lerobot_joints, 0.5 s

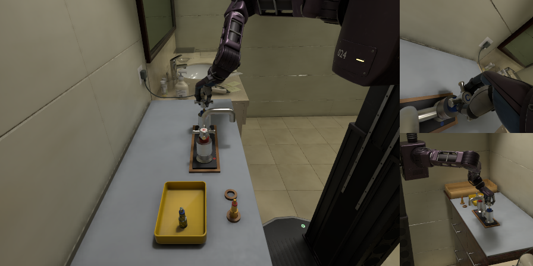R joints 97 53 -132 121 -138 80 -47, 439 -272 972, 0 0 -100, 64 -77 0, 17, tips 13 24 104, 19 54 105, 5 53 105, -8 35 47, -18 35 43. Torso joints 781. Base. Camera 504 477 1321, -5 -84 -54, -100 8 -3
{"j1.pos": 97.3, "j2.pos": 53.5, "j3.pos": -132.1, "j4.pos": 121.2, "j5.pos": -138.0, "j6.pos": 80.3, "j7.pos": -46.8, "grip.pos": 21, "thumb_x.pos": 12.9, "thumb_y.pos": 23.8, "thumb_z.pos": 104.4, "index_x.pos": 19.4, "index_y.pos": 54.0, "index_z.pos": 104.9, "middle_x.pos": 5.4, "middle_y.pos": 53.1, "middle_z.pos": 105.3, "ring_x.pos": -8.1, "ring_y.pos": 35.4, "ring_z.pos": 47.1, "little_x.pos": -18.2, "little_y.pos": 34.8, "little_z.pos": 42.7, "t1.pos": 781.5, "forward.pos": 0.0, "left.pos": 0.0, "turn_left.pos": 0.0}

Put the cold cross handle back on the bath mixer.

{"j1.pos": 95.7, "j2.pos": 53.0, "j3.pos": -131.9, "j4.pos": 119.7, "j5.pos": -137.9, "j6.pos": 79.8, "j7.pos": -45.5, "grip.pos": 3, "thumb_x.pos": 13.8, "thumb_y.pos": 38.5, "thumb_z.pos": 100.1, "index_x.pos": 18.7, "index_y.pos": 48.1, "index_z.pos": 103.3, "middle_x.pos": 4.6, "middle_y.pos": 44.4, "middle_z.pos": 101.6, "ring_x.pos": -8.2, "ring_y.pos": 35.1, "ring_z.pos": 47.3, "little_x.pos": -18.0, "little_y.pos": 34.8, "little_z.pos": 42.7, "t1.pos": 781.5, "forward.pos": 0.0, "left.pos": 0.0, "turn_left.pos": 0.0}
